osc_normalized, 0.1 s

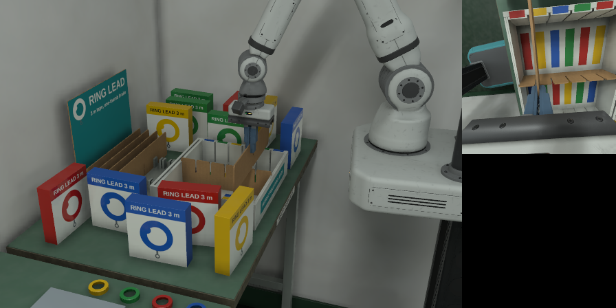R 432 51 153, 0 -2 -100, 99 -12 1, 2. Base. Camera 192 1380 772, 19 -88 -43, -98 -22 1

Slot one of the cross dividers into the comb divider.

[-0.007, 0.002, -0.002, 0.000, 0.000, 0.000, 1.00, 0.000, 0.000, 0.000]
